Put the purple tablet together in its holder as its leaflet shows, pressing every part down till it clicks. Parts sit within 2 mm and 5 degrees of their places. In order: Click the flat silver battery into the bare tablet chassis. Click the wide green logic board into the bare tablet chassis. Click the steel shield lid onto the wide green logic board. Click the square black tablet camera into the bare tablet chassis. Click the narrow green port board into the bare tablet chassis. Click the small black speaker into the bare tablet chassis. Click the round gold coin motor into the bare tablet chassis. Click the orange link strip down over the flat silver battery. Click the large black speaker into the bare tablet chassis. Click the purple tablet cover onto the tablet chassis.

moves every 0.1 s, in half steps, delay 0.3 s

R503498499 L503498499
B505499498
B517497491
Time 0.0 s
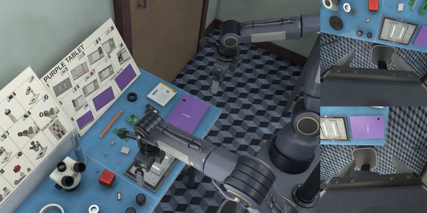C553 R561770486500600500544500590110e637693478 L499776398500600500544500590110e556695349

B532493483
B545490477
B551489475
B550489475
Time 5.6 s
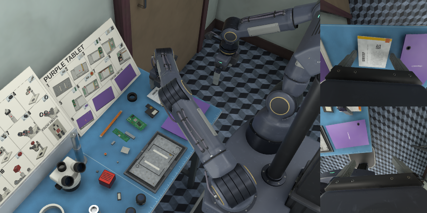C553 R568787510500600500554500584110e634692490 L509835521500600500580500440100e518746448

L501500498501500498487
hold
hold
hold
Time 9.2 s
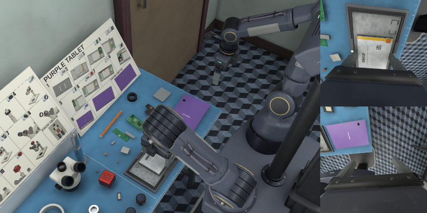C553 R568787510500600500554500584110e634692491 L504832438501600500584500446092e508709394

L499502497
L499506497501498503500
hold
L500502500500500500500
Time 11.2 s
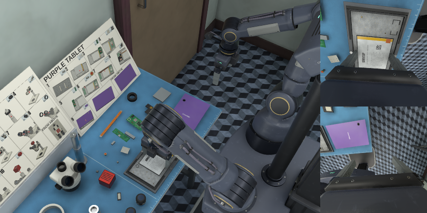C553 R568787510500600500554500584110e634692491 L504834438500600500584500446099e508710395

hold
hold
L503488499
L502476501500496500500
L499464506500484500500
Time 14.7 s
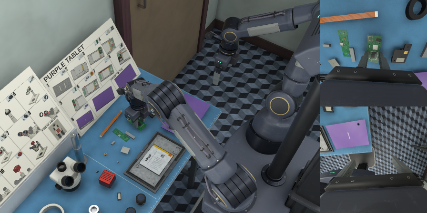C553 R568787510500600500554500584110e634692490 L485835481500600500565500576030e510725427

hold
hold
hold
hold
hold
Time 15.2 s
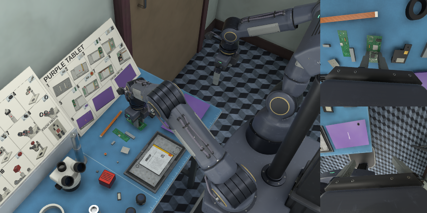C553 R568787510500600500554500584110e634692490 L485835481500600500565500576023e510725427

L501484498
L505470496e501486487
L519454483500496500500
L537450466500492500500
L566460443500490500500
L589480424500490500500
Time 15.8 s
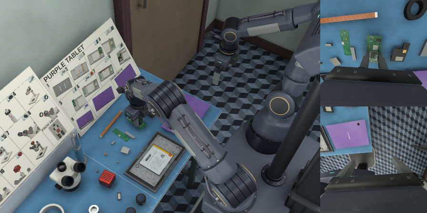C553 R568787510500600500554500584110e634692490 L485831480500600500565500576023e511721424

L599496413500490500500
L596506414498488499500
L576520435498490499500
L550534455498494499500
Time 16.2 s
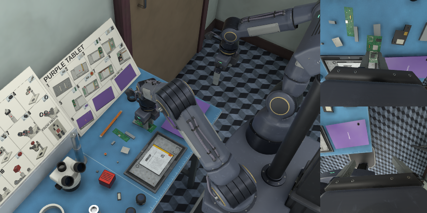C553 R568787510500600500554500584110e634692490 L500825467500600501559500581023e520707415

L523532479
L507520492500498500500
L501508498
hold
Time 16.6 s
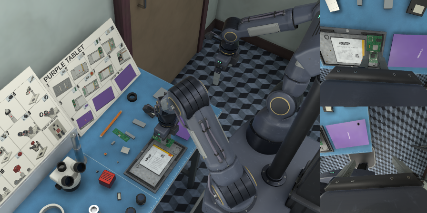C553 R568787510500600500554500584110e634692491 L514829455500600500554500584023e525704415

hold
hold
L501502498509502496500
L501504498514502492500
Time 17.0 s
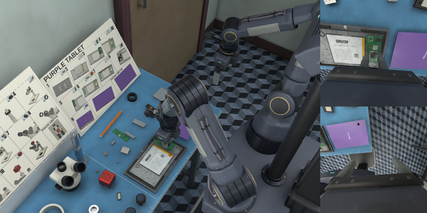C553 R568787510500600500554500584110e634692491 L514832455500600500553500584023e524705417

L499504497511500492500
L501504498
hold
L503500499500500500514
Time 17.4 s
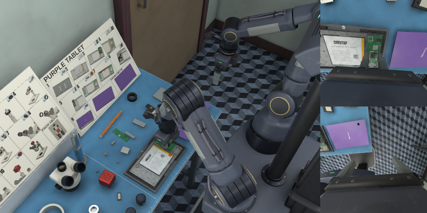C553 R568787510500600500554500584110e634692491 L514833455504600506554493584023e520706413

L501500498500500500504
hold
hold
hold
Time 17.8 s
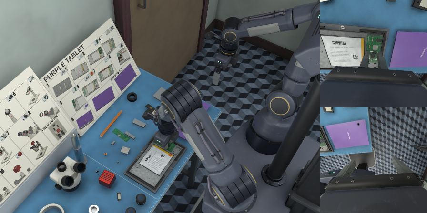C553 R568787510500600500554500584110e634692491 L515833455504600507554492584033e520706413

hold
hold
hold
L500496500
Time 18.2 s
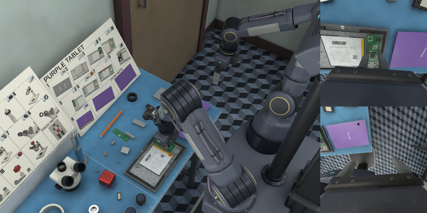C553 R568787510500600500554500584110e634692491 L514833454504600507554492584027e520706413

L500494500499500502500
L496494503493500505500
L494496503488500509500
L495496502490500506500
L498498499496500503500
hold
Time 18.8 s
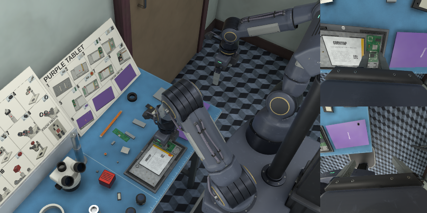C553 R568787510500600500554500584110e634692491 L514832455503600504554495584027e521706414

L501500498500500500485
L501498498
hold
hold
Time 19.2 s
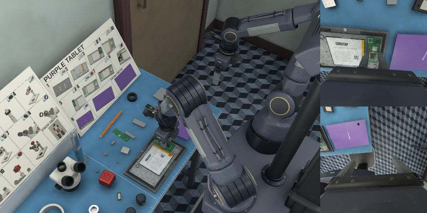C553 R568787510500600500554500584110e634692491 L513832455500600500554500584027e523706417

hold
hold
L501500498
L501502498
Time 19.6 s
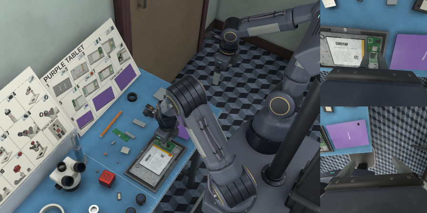C553 R568787510500600500554500584110e634692491 L513832455500600500554500584012e523706417

L501506498
L501508498
L501506498
L501504498
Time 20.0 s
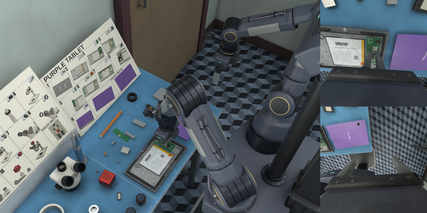C553 R568787510500600500554500584110e634692491 L513833455500600500554500584012e523706417

L501504498
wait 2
L501492498500502500500
L499478497500504500500
L489464496500518500500
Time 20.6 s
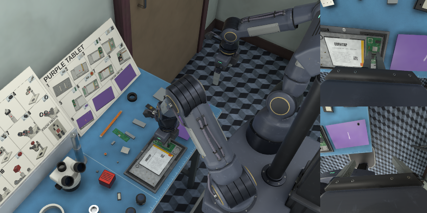C553 R568787510500600500554500584110e634692491 L513834455500600500554500584012e523707418

L474460493500536500525
L450466488500554500500
L426478484500564500500
L415488480500570500500
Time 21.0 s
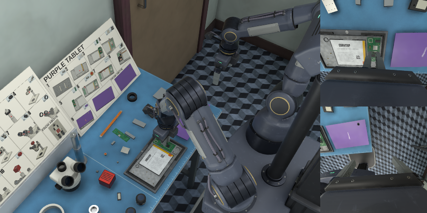C553 R568787510500600500554500584110e634692491 L510827455500600500565500576012e522704412

L412494481500572500500
L412498481500572500500
L413502479502570501500
L417510481502570501500
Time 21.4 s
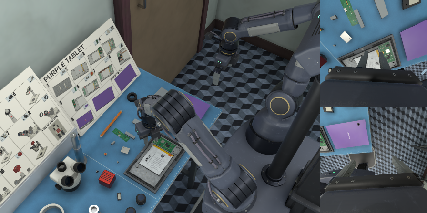C553 R568787510500600500554500584110e634692491 L496824452500600500591500541037e515706404

L425518483500566500500
L450528488499552502500
L476534494501534503500
L492528498502518501500
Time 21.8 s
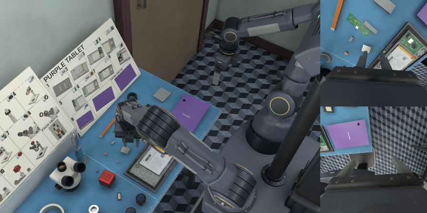C553 R568787510500600500554500584110e634692490 L475827448501600500599499485037e502716396

L498518499
hold
L503502499
L503498499499500502500
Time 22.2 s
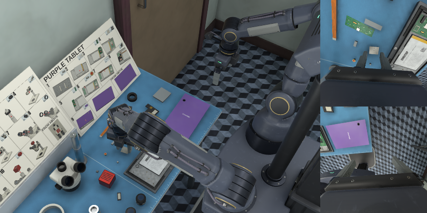C553 R568787510500600500554500584110e634692490 L472833447500600500595500469037e498720396

hold
hold
hold
L501504498
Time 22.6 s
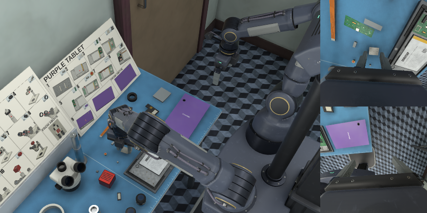C553 R568787510500600500554500584110e634692490 L472833447500600500595500469037e498720396

L501508498
L501510498
L500508500
L500506500
hold
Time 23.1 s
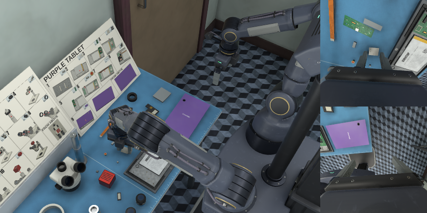C553 R568787510500600500554500584110e634692490 L472834447500600500595500469037e498721397

L503502499
L503500499501500498488
hold
L501498498500500500500
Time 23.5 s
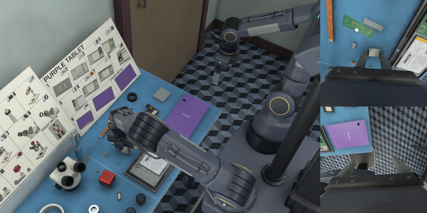C553 R568787510500600500554500584110e634692490 L472835447500600500595500469037e497722397

hold
hold
hold
hold
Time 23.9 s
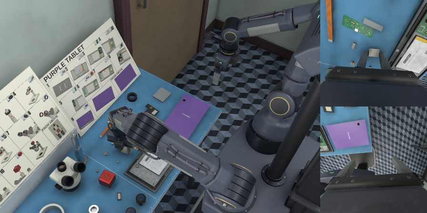C553 R568787510500600500554500584110e634692490 L472836447500600500595500469030e497722397

hold
L501488498
L503474499
L515458502500504500500
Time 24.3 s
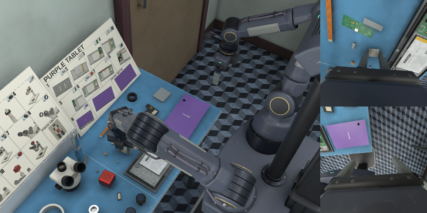C553 R568787510500600500554500584110e634692490 L472836447500600500595500469030e497722397

L532448504500508500500
L564456508500512500500
L594474512500516500500
L613488515500518500500
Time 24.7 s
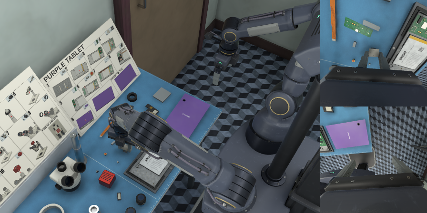C553 R568787510500600500554500584110e634692490 L474829447500600500594500467030e499719396

L617496515500518500500
L616504514500516500500
L607512514498516499500
L577524509499512497500e506504533
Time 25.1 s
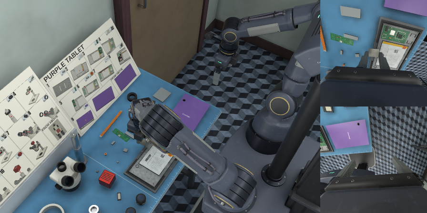C553 R568787510500600500554500584110e634692491 L497824450499600500589501455030e508709397

L541534505501508498500e493514528
L518528501
L507516499
L501506498
